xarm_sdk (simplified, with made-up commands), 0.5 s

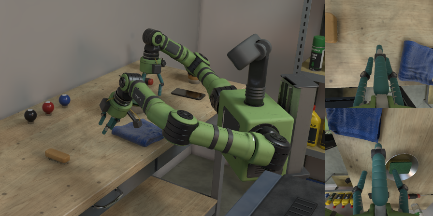R 330 -408 120, 7 7 -99, 97 -23 5, 82. L 531 -166 98, 32 -39 -86, -30 -91 30, 34. Camera 738 1475 894, -22 -89 -40, -97 23 4
right.set_servo_cartesian([330.2, -407.6, 119.9, 177.0, -5.1, 76.7])
right.set_gripper_position(681)
left.set_servo_cartesian([531.2, -166.2, 98.0, 160.9, -23.9, -10.2])
left.set_gripper_position(285)

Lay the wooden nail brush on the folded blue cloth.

right.set_servo_cartesian([330.1, -407.7, 119.8, 177.0, -5.1, 76.7])
left.set_servo_cartesian([669.2, -129.3, 99.0, 156.8, -33.0, -7.4])
